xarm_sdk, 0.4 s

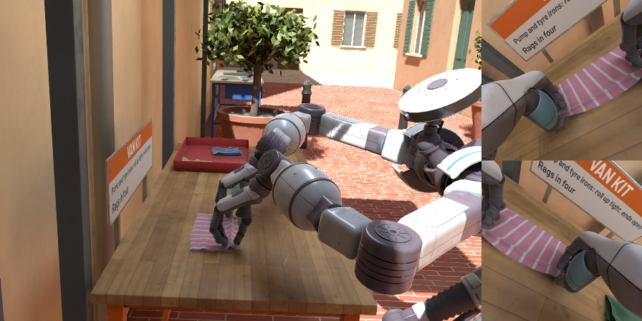R 760 -87 881, 0 0 -100, 100 0 0, 14, tips 21 41 153, 30 75 154, 6 75 154. L 762 133 882, 1 1 -100, -100 0 -1, 15, tips 21 -40 153, 30 -76 155, 6 -76 155. Base. Camera 749 1429 1459, 0 -97 -26, -100 -1 4
right.set_servo_cartesian([760.3, -86.6, 880.8, 180.0, -0.3, 90.2])
right.set_gripper_position(99)
right.move_thumb(21.1, 40.9, 152.9)
right.move_index(30.1, 75.2, 154.3)
right.move_middle(5.8, 74.9, 154.2)
left.set_servo_cartesian([762.2, 133.4, 882.3, -179.5, 0.3, -89.8])
left.set_gripper_position(109)
left.move_thumb(21.3, -40.3, 153.1)
left.move_index(30.1, -75.9, 154.6)
left.move_middle(6.0, -76.1, 154.7)
base.move(0.0, 0.0, 0.0)

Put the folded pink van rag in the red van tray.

right.set_servo_cartesian([744.7, -86.5, 883.2, 180.1, -0.2, 90.2])
right.set_gripper_position(192)
right.move_thumb(21.0, 33.2, 152.9)
right.move_index(30.1, 81.9, 154.3)
right.move_middle(5.8, 82.7, 154.2)
left.set_servo_cartesian([746.5, 134.4, 885.8, -179.6, 0.3, -89.7])
left.set_gripper_position(188)
left.move_thumb(21.3, -33.9, 153.1)
left.move_index(30.1, -81.9, 154.5)
left.move_middle(6.0, -82.8, 154.6)
base.move(0.1, -0.2, 0.0)
